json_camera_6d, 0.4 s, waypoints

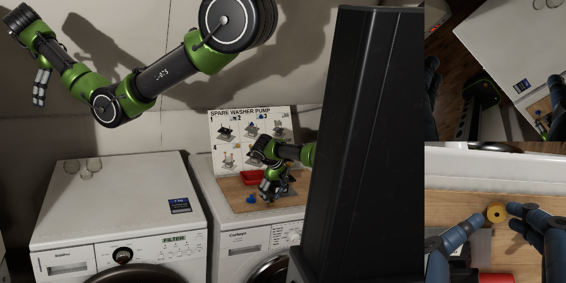R 233 218 1353, -8 92 39, -91 10 -41, 27, tips 0 -22 144, 12 21 146, -12 24 147. L -473 -146 1066, -6 87 48, 45 -41 79, 126, tips 0 75 145, 12 -74 147, -12 -74 147. Base. Camera 772, 3 -92 -40
{"right": {"position": [0.233, 0.218, 1.353], "rotation": [0.410, 0.389, -0.825, -0.909, 0.098, -0.406], "gripper": 0.027, "thumb": [0.000, -0.022, 0.144], "index": [0.012, 0.021, 0.146], "middle": [-0.012, 0.024, 0.147]}, "left": {"position": [-0.473, -0.146, 1.066], "rotation": [-0.890, -0.269, 0.368, 0.451, -0.408, 0.794], "gripper": 0.126, "thumb": [0.000, 0.075, 0.145], "index": [0.012, -0.074, 0.147], "middle": [-0.012, -0.074, 0.147]}, "base": [0.000, 0.000, 0.000]}

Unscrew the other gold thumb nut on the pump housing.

{"right": {"position": [0.240, 0.111, 1.309], "rotation": [0.260, 0.438, -0.860, -0.958, 0.009, -0.286], "gripper": 0.035, "thumb": [0.000, -0.026, 0.145], "index": [0.012, 0.025, 0.147], "middle": [-0.012, 0.025, 0.147]}, "left": {"position": [-0.473, -0.146, 1.065], "rotation": [-0.890, -0.269, 0.368, 0.451, -0.408, 0.794], "gripper": 0.126, "thumb": [0.000, 0.075, 0.145], "index": [0.012, -0.074, 0.147], "middle": [-0.012, -0.074, 0.147]}, "base": [0.000, 0.000, 0.000]}
